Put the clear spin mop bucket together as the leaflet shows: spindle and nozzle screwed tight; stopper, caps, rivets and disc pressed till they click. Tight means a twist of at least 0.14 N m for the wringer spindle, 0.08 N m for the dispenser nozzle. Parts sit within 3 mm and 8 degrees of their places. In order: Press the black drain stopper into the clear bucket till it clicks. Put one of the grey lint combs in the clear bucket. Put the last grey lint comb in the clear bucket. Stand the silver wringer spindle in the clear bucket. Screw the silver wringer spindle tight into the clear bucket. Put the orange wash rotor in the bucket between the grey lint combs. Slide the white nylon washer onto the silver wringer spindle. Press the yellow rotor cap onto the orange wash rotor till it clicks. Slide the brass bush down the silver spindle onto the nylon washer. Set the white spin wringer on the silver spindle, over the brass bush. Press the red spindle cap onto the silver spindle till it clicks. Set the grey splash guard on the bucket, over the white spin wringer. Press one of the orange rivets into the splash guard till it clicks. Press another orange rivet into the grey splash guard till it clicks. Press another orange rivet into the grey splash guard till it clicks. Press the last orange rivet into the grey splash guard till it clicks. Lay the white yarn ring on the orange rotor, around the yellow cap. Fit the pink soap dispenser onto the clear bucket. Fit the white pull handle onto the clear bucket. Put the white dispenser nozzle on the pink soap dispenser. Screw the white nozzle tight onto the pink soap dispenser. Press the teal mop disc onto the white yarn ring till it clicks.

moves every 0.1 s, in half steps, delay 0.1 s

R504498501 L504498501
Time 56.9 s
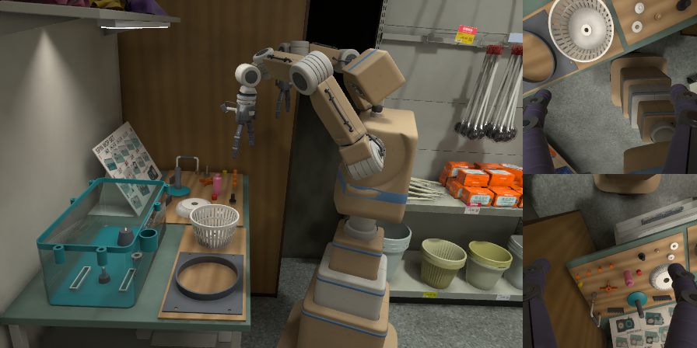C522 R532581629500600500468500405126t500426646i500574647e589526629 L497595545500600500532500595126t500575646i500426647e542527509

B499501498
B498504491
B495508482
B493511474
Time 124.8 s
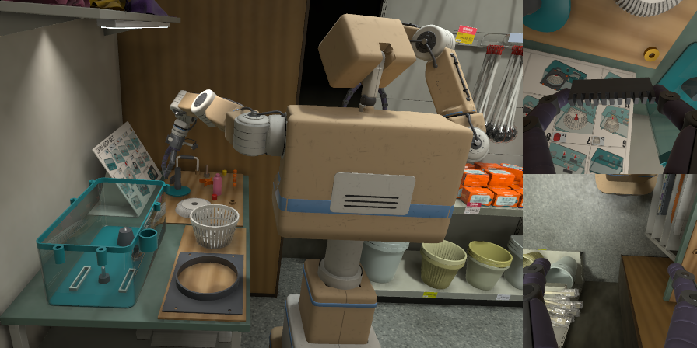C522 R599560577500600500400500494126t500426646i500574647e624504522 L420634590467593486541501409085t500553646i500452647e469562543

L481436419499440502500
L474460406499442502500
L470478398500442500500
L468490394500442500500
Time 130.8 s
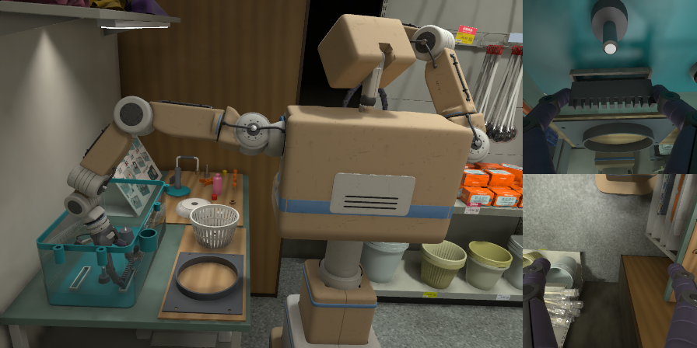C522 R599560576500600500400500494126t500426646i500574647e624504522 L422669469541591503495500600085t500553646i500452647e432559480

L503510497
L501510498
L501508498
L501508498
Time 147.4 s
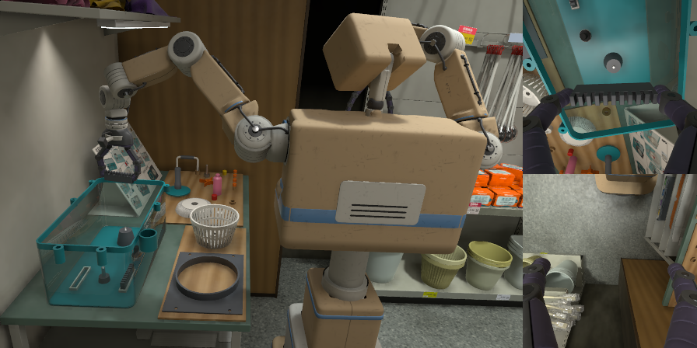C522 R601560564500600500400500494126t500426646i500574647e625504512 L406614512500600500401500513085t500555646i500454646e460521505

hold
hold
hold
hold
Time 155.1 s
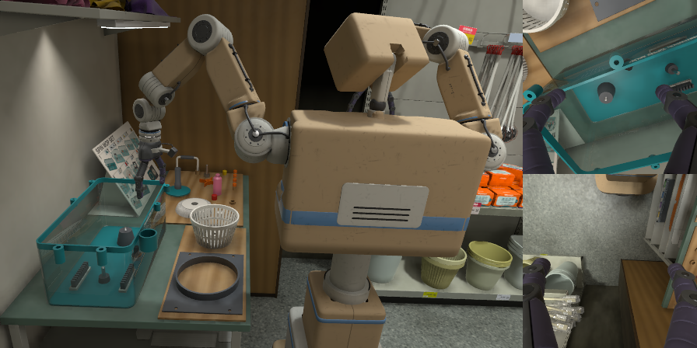C522 R601561562500600500400500494126t500426646i500574647e626504507 L433620511500600500470500405100t500559646i500442647e474510500

L574504574501512498500
L573510575501512498500
L571518574501512498500e557528557
L568532569502514501500e566548575
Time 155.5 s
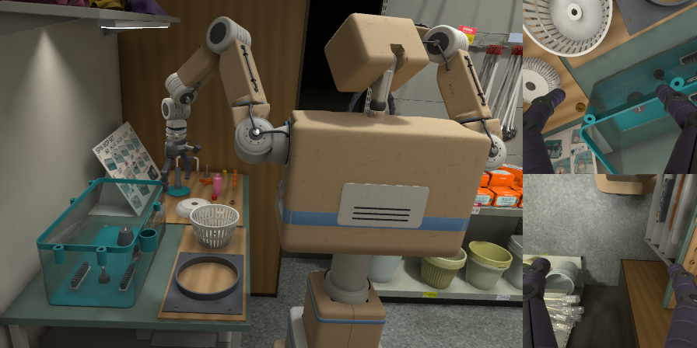C522 R601560562500600500400500494126t500426646i500574647e626504507 L448622527500600500462500408100t500559646i500442647e485510508

L561546561502512501500e561564576
L545554542501510498500e542570566
L525554523501508498500e523568550
L509534508503506500500e509546530
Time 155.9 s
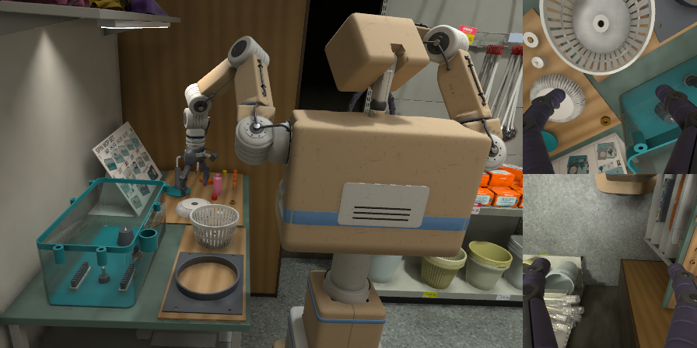C522 R601561562500600500400500494126t500426646i500574647e626504507 L459632539500600499454499411100t500559646i500442647e498522523

L503510500503502500500
L503498497
hold
hold
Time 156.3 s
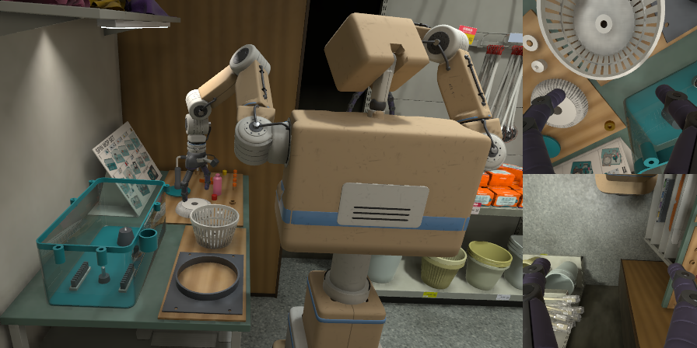C522 R601560561500600500400500494126t500426646i500574647e626504507 L459636540500600500453500412100t500559646i500442647e499527527

B501500500
B505500500
B509500500
B513500500
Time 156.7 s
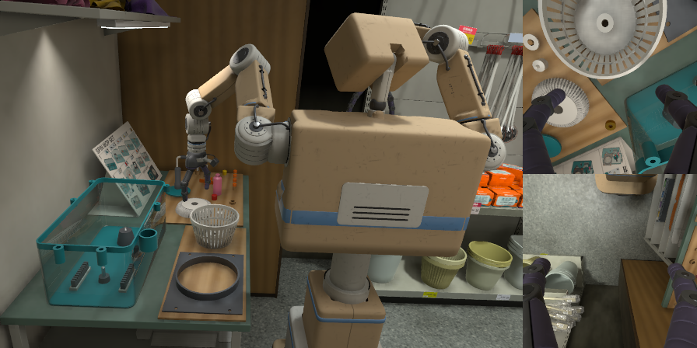C522 R601560562500600500400500494126t500426646i500574647e626504508 L459636541500600501453501412100t500559646i500442647e499527528

B517500500
B521500500
B525500500
B529500500
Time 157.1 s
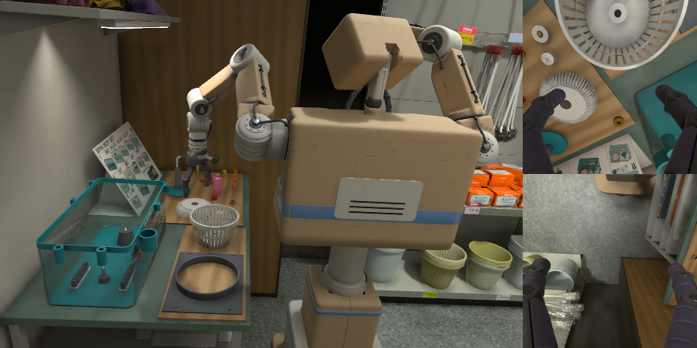C522 R600561570500600500400500494126t500426646i500574647e625504515 L459636549500600500453500412100t500559646i500442647e499528534

B532500499
B535500499
B537499500
B540499500
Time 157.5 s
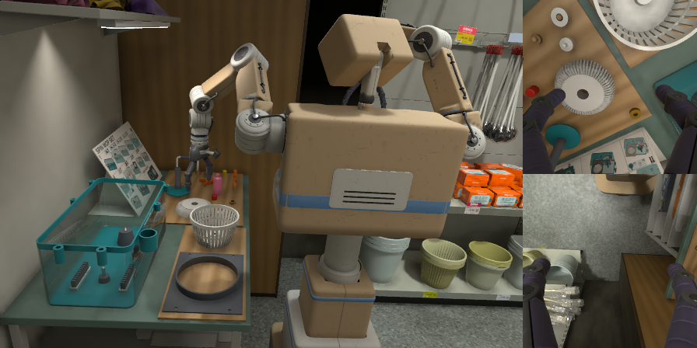C522 R600561584500600500400500494126t500426646i500574647e625504528 L458636563500600500453500412100t500559646i500442647e498528548

B541500499
B543500499
B545500500
B547500500
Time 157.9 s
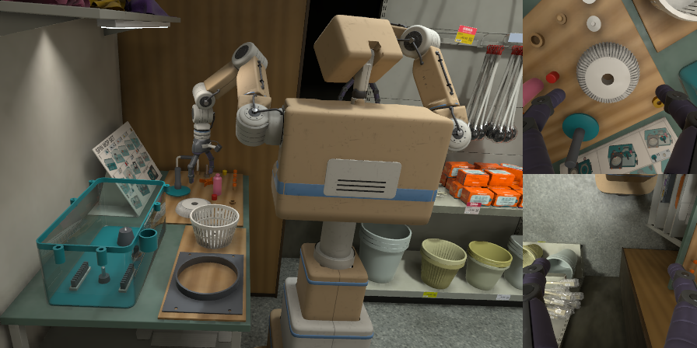C522 R599560602500600500400500494126t500426646i500574647e624504545 L457636580500600501453501412100t500559646i500442647e498527565

B546500499
B547500499
B548500500
B548499500
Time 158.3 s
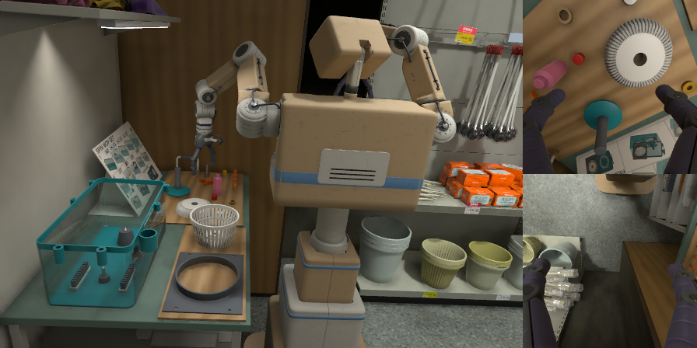C522 R598560622500600500400500495126t500426646i500574647e623504565 L456636601500600501453501412100t500559646i500442647e497527585

B546499499
B545500499
B545500500
B542500500
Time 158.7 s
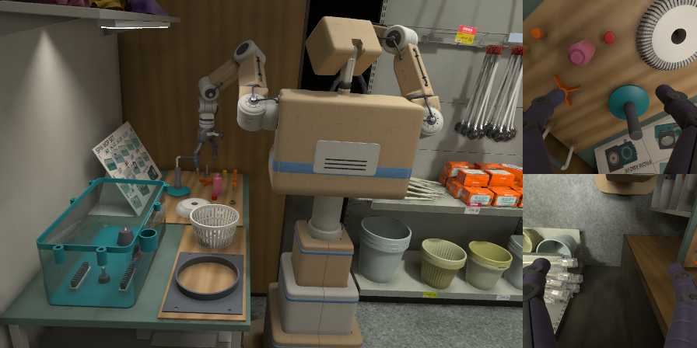C522 R598561642500600500400500495126t500426646i500574647e622504584 L456636620500600500452500412100t500559646i500442647e496527605

B541500499
B538500499
B535500500
B532500500
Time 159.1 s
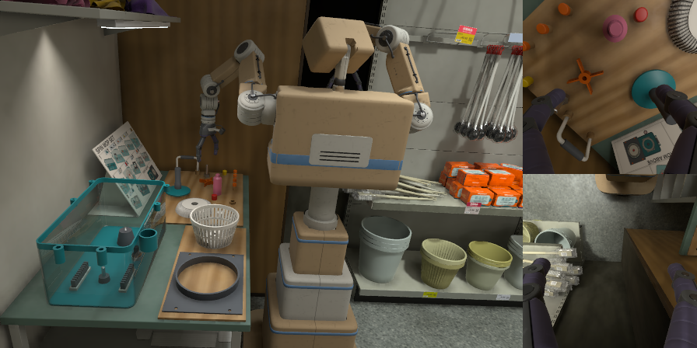C522 R597561659500600500400500495126t500426646i500574647e621504602 L455636638500600500452500412100t500559646i500442647e495527622

B529499500
B526499500
B522500500
B518500499
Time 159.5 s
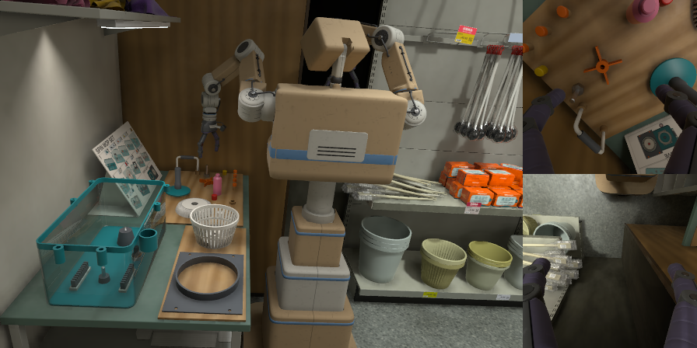C522 R596560670500600500400500495126t500426646i500574647e621503614 L455636649500600500452500412100t500559646i500442647e495527635

B515500499
B511500500
B506500500
hold
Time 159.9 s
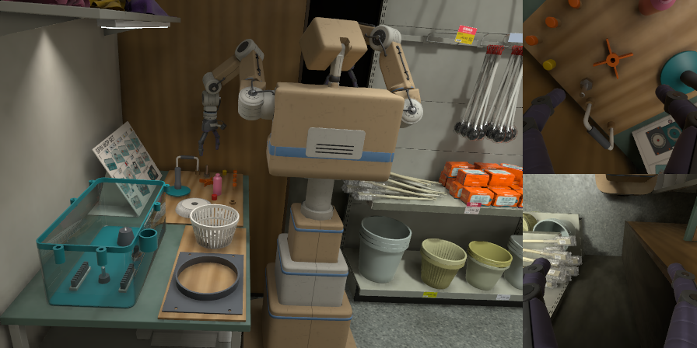C522 R596561676500600500400500495126t500426646i500574647e621503621 L454636655500600500452500412100t500559646i500442647e494527642

hold
hold
hold
L502498501t500499500i500501500
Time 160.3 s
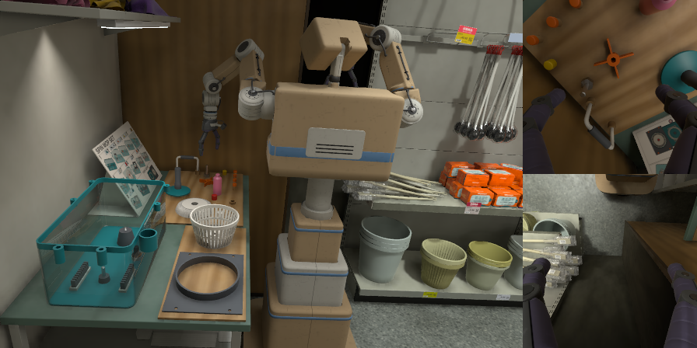C522 R596560676500600500400500495126t500426646i500574647e621503621 L454636655500600501452501412100t500559646i500442647e494527642

L499504514500504500500t500488500i500512500e501520511
L494514529500508500500e499536520
L490532544500512500500t500490500i500512500
L487546557500514500500t500495500i500512500e480566528
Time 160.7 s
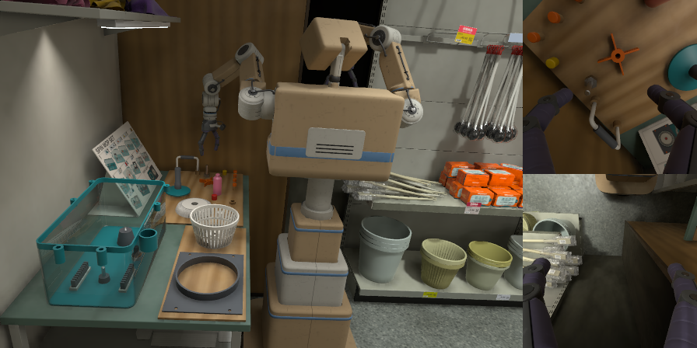C522 R596560676500600500400500495126t500426646i500574647e620504621 L453638660500600500449500414080t500548646i500452647e494531644

L486552561502516501500t500497500i500512500e478574526
L489552558502516501500t500496500i500512500
L492546545502512501500t500493500i500510500
L496538527t500490500i500505500
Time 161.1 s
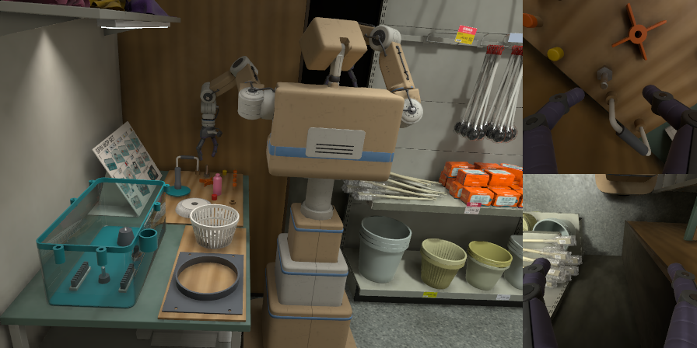C522 R596561676500600500400500495126t500426646i500574647e621504621 L450650672500600499439499420062t500543646i500465647e490544649

L498522512503502500500t500488500i500504500
R504498495 Lt500498500i500505499
Lt500496499i500511498
Lt500498500i500502500
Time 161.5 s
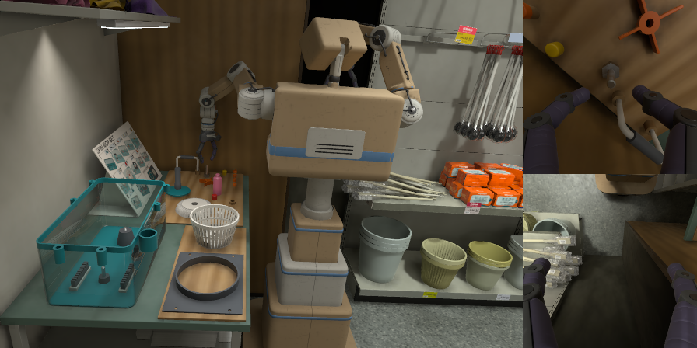C522 R596560676500600500400500495126t500426646i500574647e621503621 L449654675501600500438500422046t500534646i500472646e487550650

Lt500493499i500506499
Lt500498500i500495501
hold
L501496498t500501501
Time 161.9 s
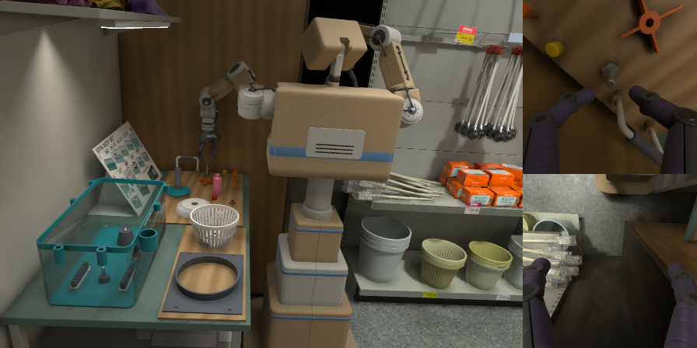C522 R596560676500600500400500495126t500426646i500574647e621503621 L449654675500600500438500422038t500529645i500475646e487550650

hold
hold
hold
L503530497499502502500
L501560496499504502500e497562510
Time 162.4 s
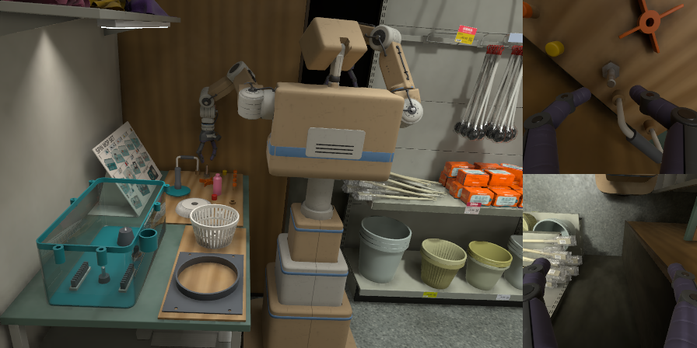C522 R596560676500600500400500495126t500426646i500574647e621503621 L449654675500600500438500421042t500530646i500471646e487550650

L501562496e497564510
L503548497
L503540497
L503536497
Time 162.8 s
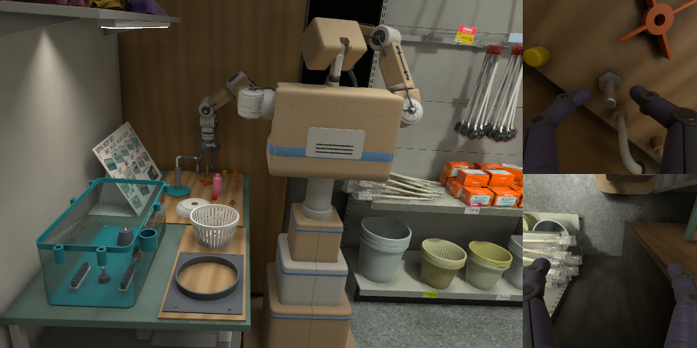C522 R596561676500600500400500495126t500426646i500574647e621504621 L449667675500600499437499423042t500530646i500471646e486561651

L503526497
L503514497502500501500
L501502498
hold
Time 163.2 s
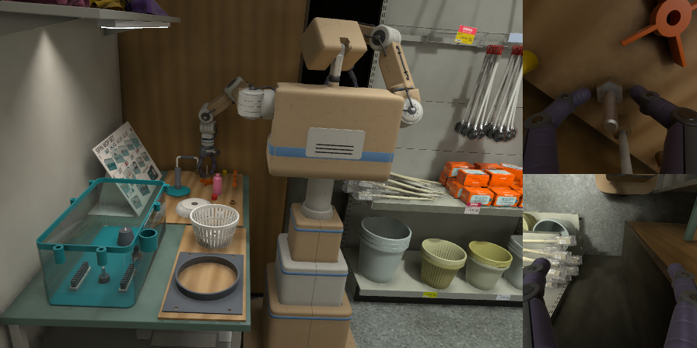C522 R596560676500600500400500495126t500426646i500574647e621503621 L449673675500600499437499423042t500530646i500471646e484566651

hold
Lt500495500i500504500
hold
Lt500495500i500505500
L503498497t500495500i500505500
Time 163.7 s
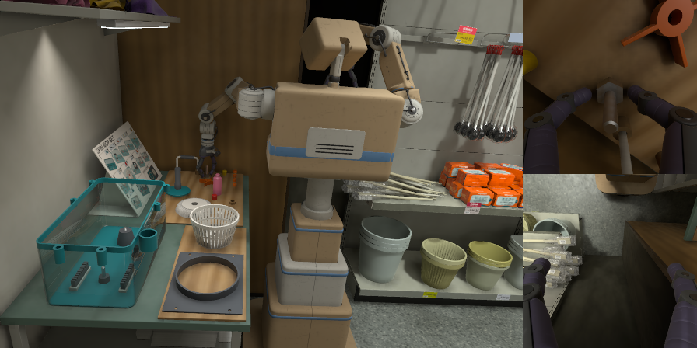C522 R596560676500600500400500495126t500426646i500574647e621504621 L449673675500600500437500423037t500526646i500473646e484566651

Lt500495500i500505500
Lt500495500
Lt500499500i500505500
Li500505500
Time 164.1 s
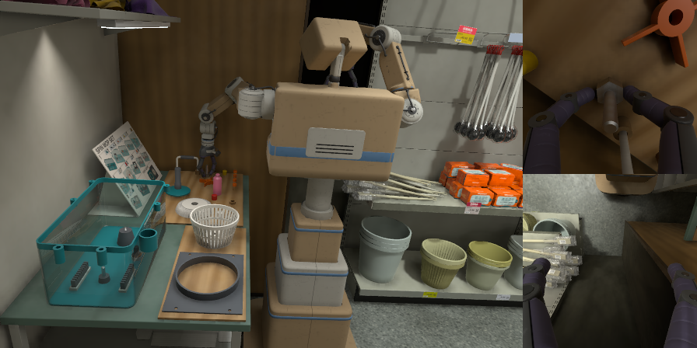C522 R596560676500600500400500495126t500426646i500574647e621504621 L449673675500600500437500423029t500521646i500476647e485566651

Li500505500
Lt500499500i500501500
Lt500490497i500512496
Lt500482493i500524490
Lt500478490i500532485
hold
